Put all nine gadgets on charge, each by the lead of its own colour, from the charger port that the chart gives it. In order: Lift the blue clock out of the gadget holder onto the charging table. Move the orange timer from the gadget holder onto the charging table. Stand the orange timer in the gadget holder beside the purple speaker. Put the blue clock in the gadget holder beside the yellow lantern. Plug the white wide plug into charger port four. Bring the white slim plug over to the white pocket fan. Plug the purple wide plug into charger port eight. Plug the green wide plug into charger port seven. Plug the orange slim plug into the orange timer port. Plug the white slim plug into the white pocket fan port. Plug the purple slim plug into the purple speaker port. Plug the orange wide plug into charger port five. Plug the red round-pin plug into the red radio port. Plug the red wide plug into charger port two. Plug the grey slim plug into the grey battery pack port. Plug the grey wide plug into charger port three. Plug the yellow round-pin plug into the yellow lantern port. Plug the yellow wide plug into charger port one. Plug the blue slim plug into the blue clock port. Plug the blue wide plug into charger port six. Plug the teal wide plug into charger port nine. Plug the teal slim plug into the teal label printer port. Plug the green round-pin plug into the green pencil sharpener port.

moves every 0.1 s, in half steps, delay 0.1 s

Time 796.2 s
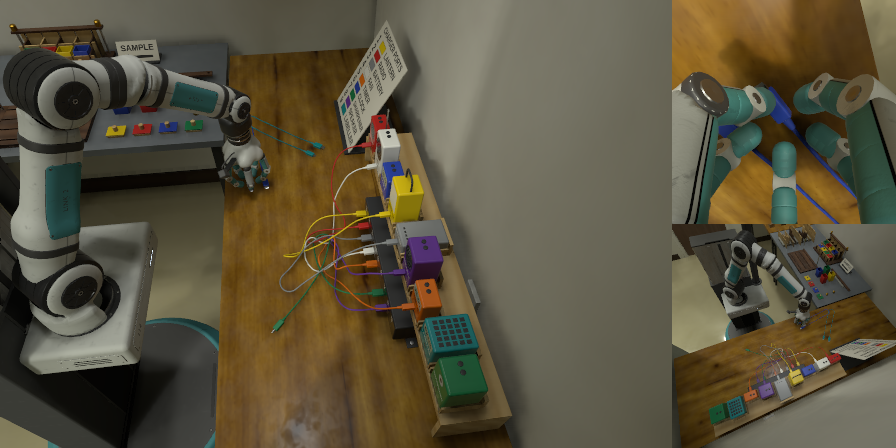C552 R442719467501600504470497595033t500476646i523492646m514520646r486520647l477493647e395599394

hold
hold
Rt500498500
hold
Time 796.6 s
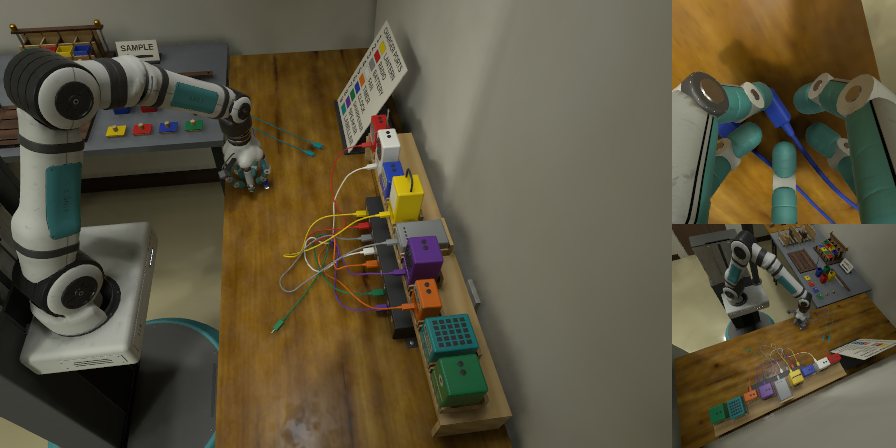C552 R442719467501600504470497595034t500473647i523492646m514520646r486520647l477493647e395599394

Rt500499500
R500502496
hold
R500502496t500500501
Rt500500501
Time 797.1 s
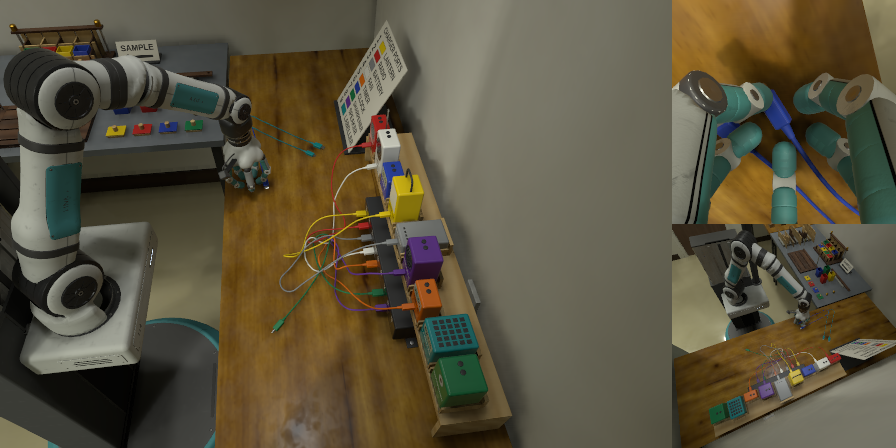C552 R442719466501600504470497595034t500474647i523492646m514520646r486520647l477493647e395599394

Rt500499500
Rt500499500
R498502498
hold
R500502496
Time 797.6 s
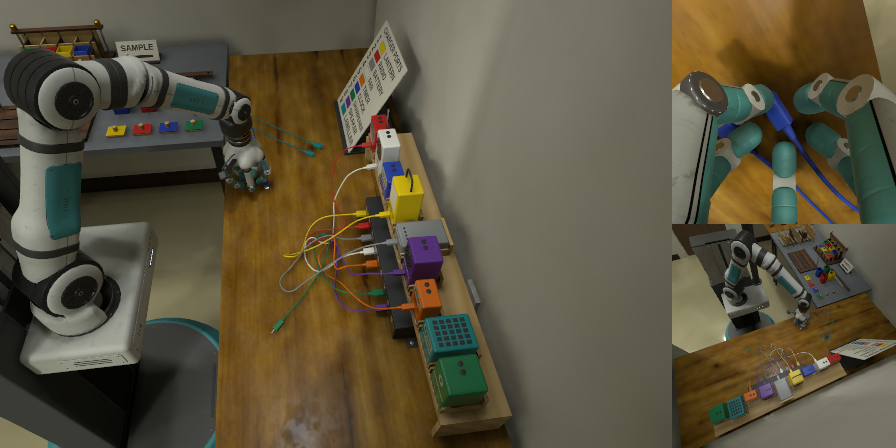C552 R442719466501600504471497595033t500475646i523492646m514520646r486520647l477493647e395599394

R500502494
hold
hold
hold
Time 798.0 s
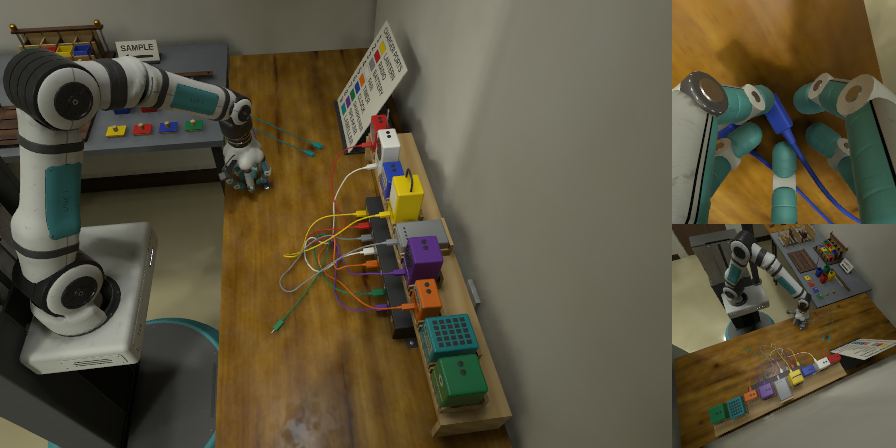C552 R443720466501600504470497595033t500475646i523492646m514520646r486520647l477493647e395599394

R498504500496500498500
R498506502490500496500
hold
hold
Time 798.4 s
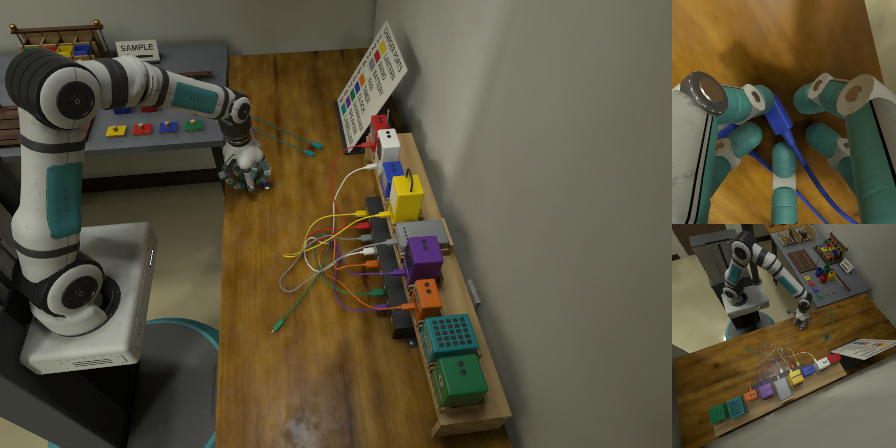C552 R443720466503600499470502595033t500475646i523492646m514520646r486520647l477493647e395599396

hold
hold
Rt500502501i497501500m498497500r502497500l504501500
Rt500504500i496501500m497496500r503496500l505502500
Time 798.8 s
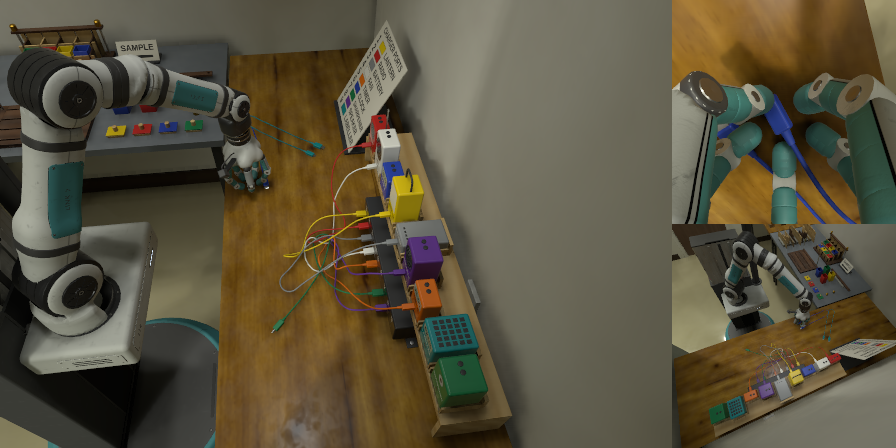C552 R443720466503600499470502596032t500476646i523492646m514519647r486520647l477493647e395599396

Rt500504500i496502500r503495500l505502500
Rt500504501i495502500m497496500r503495500l505502500
Rt500503501i495502500m497496500r503495500l506502500
Rt500503501i495501500m497496500r504495500l506501500
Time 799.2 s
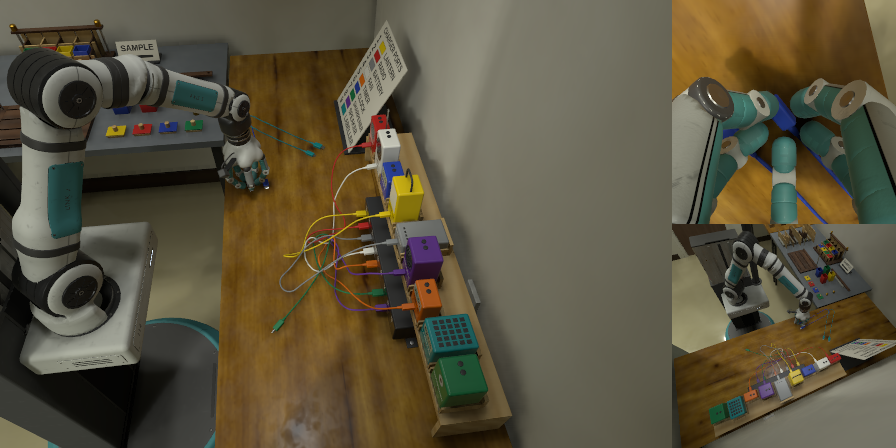C552 R443720466503600499470502596022t500481646i518494647m511515647r489515647l482495647e395599396

Rt500505500i495501500m497496500r504495499l506502499
Rt500504500i495501500m497496500r504495499l506502499
Rt500499500i495502500m500499500r501499499l506502500
Ri495502500
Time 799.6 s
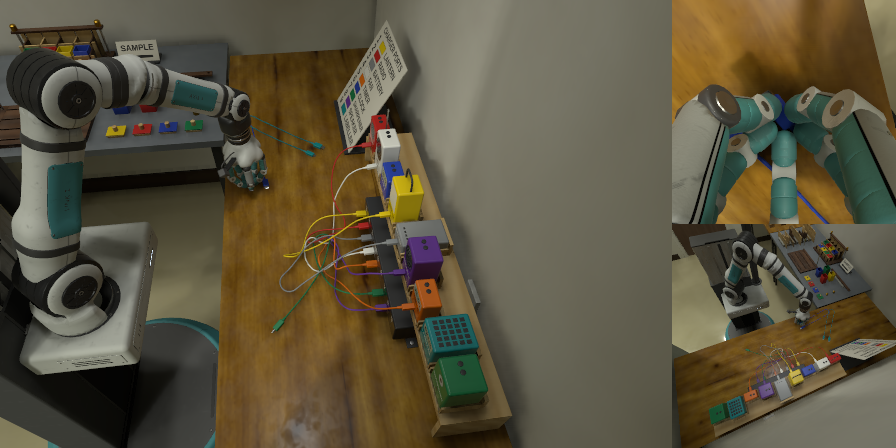C552 R443719466503600499471502596014t500483647i513496647m509512648r492511648l489497647e395599396

Ri495502500r500500499l506502502
Rt500502500i499501499m498497499r502497499l502501499
Rl501501497
Ri498501498
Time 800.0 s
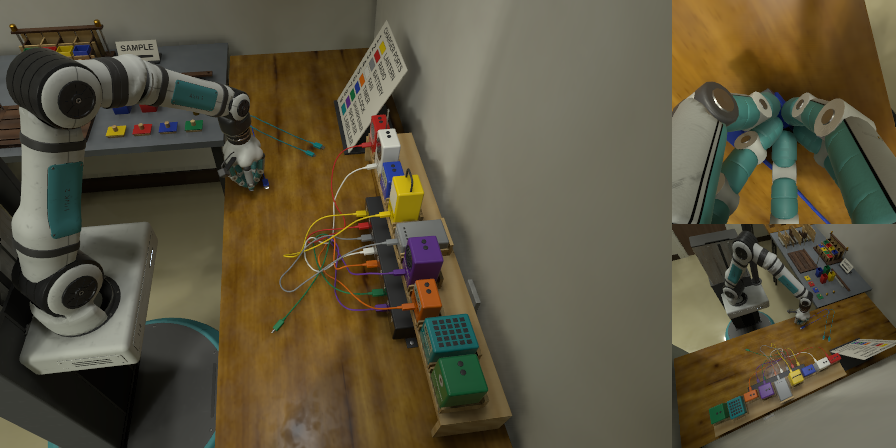C552 R443719466503600499470502596014t500482647i511496648m509511647r493511647l492497649e395599396

Rt500502499
Rl501501499
R498510498500500502500
hold
R498510498498500504500
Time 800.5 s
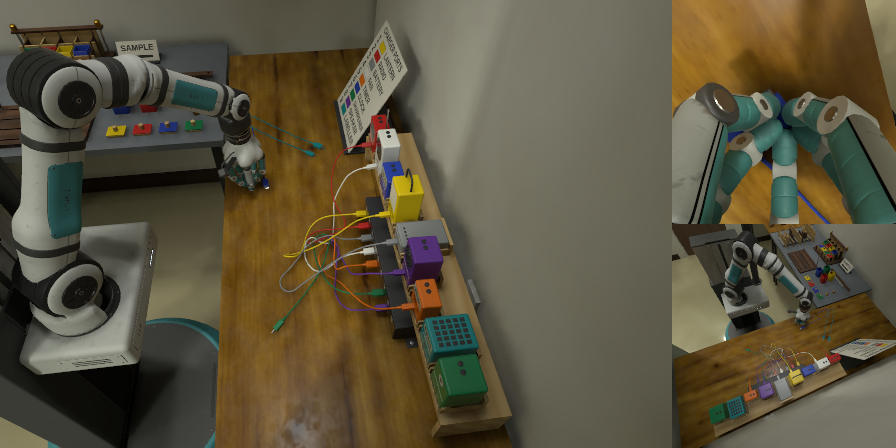C552 R443719466503600499470502595013t500482647i511496647m508511647r493510647l492497646e395599396

hold
hold
R498508498500502502500
hold
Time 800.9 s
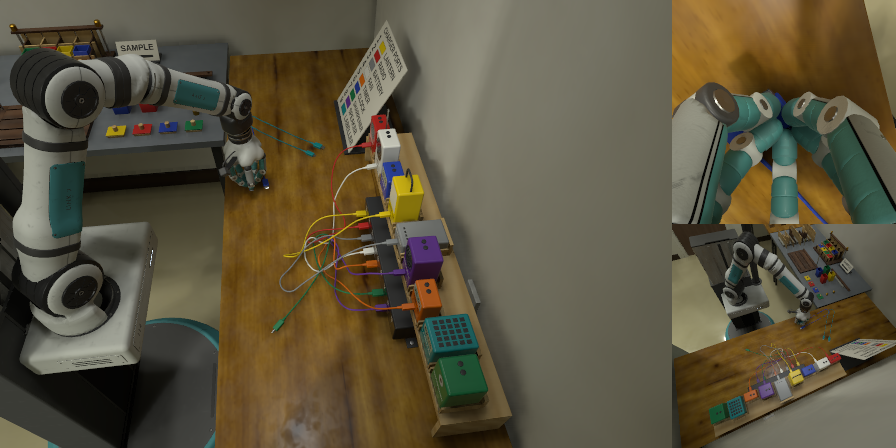C552 R443719466502600498470503595013t500482647i511496647m508511647r493510647l492497646e396600397

R498510498500500502500
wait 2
R498508496t500501500i499500500m499499500r500499500l500501500
R498506496t500501500i499500500m500499500r500499500l501500500
Rt500499500i501500500m500501500r500501500l499500500
Rm501501500r499501500
Rt500498500i502499500l498500500
R498504498t500499500i501500500r499500500l499500500
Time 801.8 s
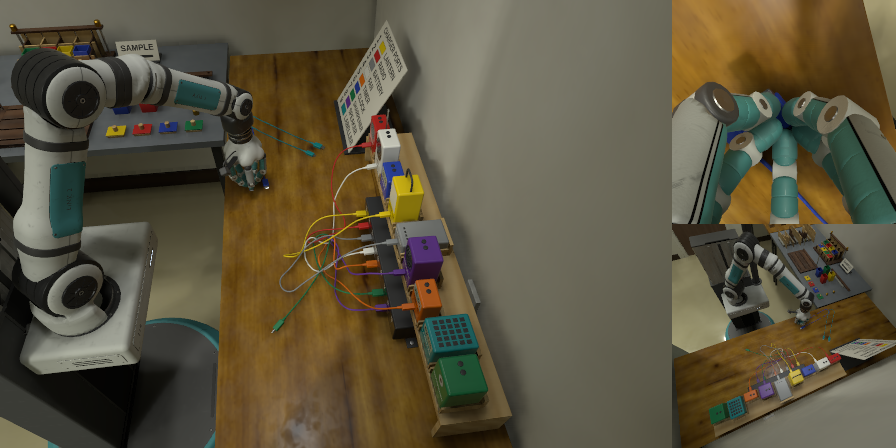C552 R443720466501600497470503595015t500482646i512496647m509512647r493511647l491496646e396600397

R498502498t500496500i504499500m502503500r498503500l496499500
R498496496t500496501i503499500r498502500l497499500
R498478496t500493501i506498500m505506500r496506500l494498500
R498460498t500495501i504499500m502503500r497504500
R498448498t500496500i507498500m503504500r496505500l491498501
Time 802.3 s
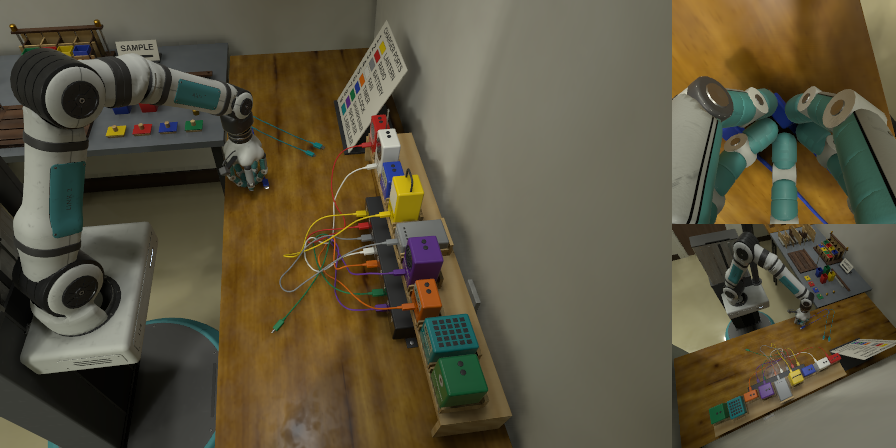C552 R443715466501600497470503595026t500476647i517495647m512516647r489515647l486495646e395599395

R498448498t500495500i508497500m504505500r495506500l489497501
R500464498t500492500i510496500m505508500r494508500l488497501
Rt500490500i511496500m506509500r493509500l488496500
Ri509497500m505507500r495507500l491497500
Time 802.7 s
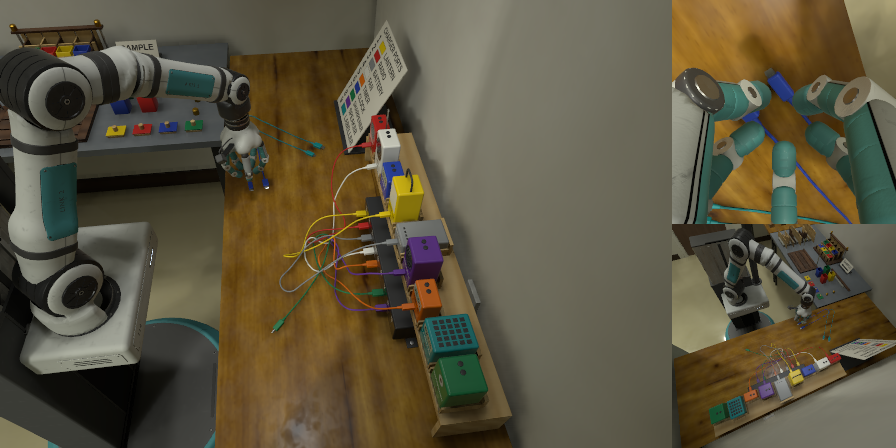C552 R443708466501600498470503596040t500469647i525492647m516522647r484522647l475492647e393597392

Rt500497500l494498500
Rt500501500
hold
hold
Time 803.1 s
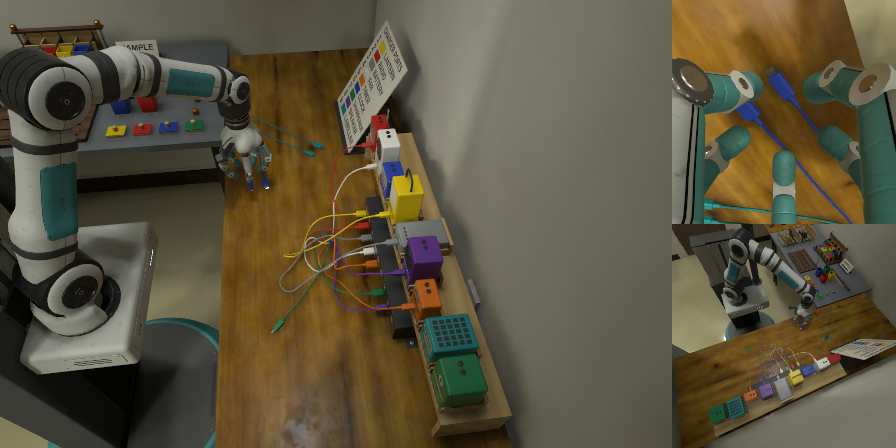C552 R443708466501600497470503596052t500465647i532489647m520527647r480527647l468489647e393597392

hold
R496516502508500498500t500504500i497501500m498497500r502497500l503501500
R496532504514500498500t500506500i495502500m497496500r503496500l505502500
R496534502t500506500m497496500r503496500
R498528502504500500500t500506500i495502500m497495500r503496500l505502500
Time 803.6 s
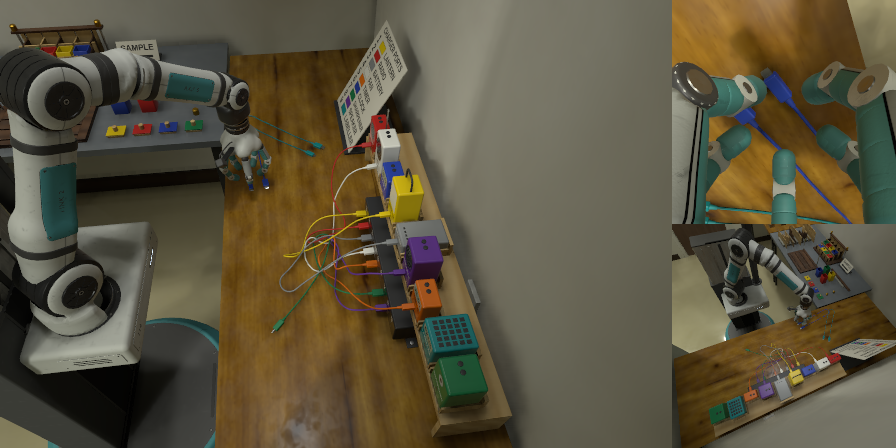C552 R442713467501600503470497596044t500470647i529490647m518525647r482525647l471490647e393597392

R498522500i495502500m497496500r503496500l505502500
R498514498t500508497i489503496m493491496r506491496l511503496
R498510500t500501500i499500500m499499500r501499500l501500500
R500508500i500500501r500500501l500500501
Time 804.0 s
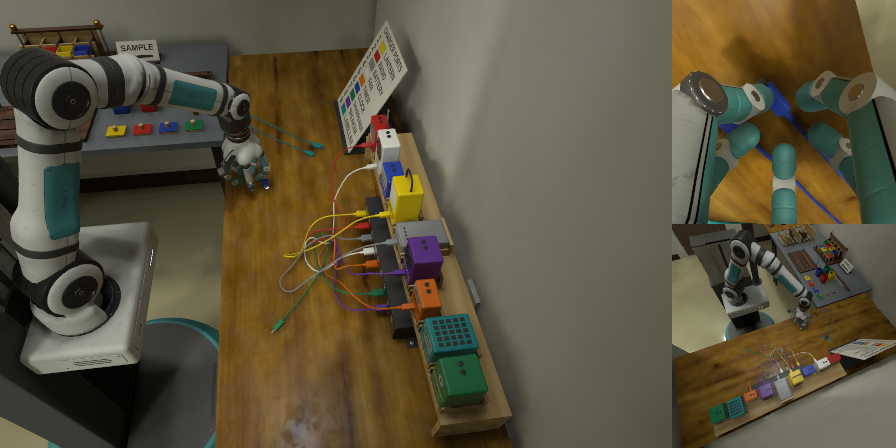C552 R442718467501600504470497595029t500477646i521493645m513518645r487518645l479493645e394598394

R500506498l497499502
R500506498
hold
R498504498
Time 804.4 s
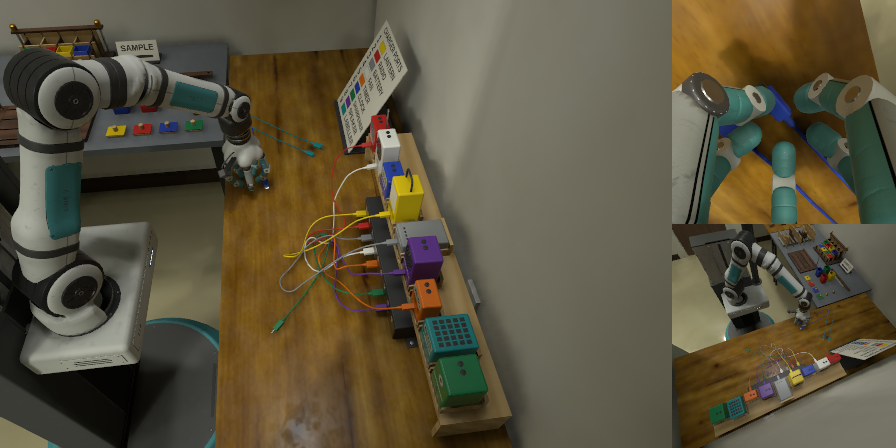C552 R442719467501600504470497595033t500477646i524492647m515520647r486520647l477492647e395599395

hold
Rt500498501
hold
Rt500497501
R500504496
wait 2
Rt500496502
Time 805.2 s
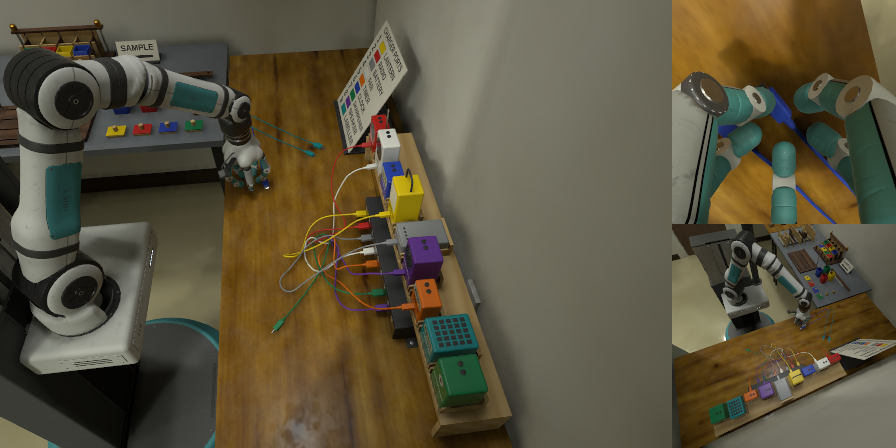C552 R442719467501600504470497595032t500477646i523492647m515520647r486520647l477492647e395599395

hold
R498504496
hold
R500502494
hold
